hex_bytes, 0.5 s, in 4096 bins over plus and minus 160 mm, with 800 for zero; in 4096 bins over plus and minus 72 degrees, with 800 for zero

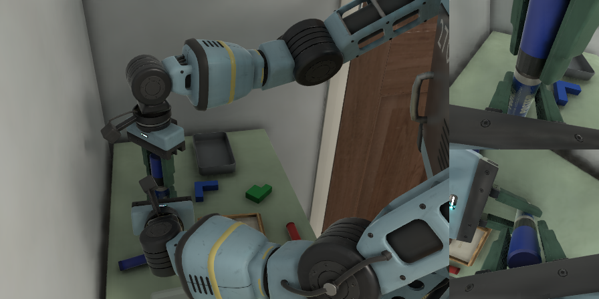R -131 538 693, 1 100 -1, -76 2 64, 39. L -132 588 699, -16 25 96, 99 0 16, 30. Base. Camera 1405, 0 57 82, 100 1 0

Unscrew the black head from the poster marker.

7FA7FF7FE803801809FB2800800800800800800FFF800800800
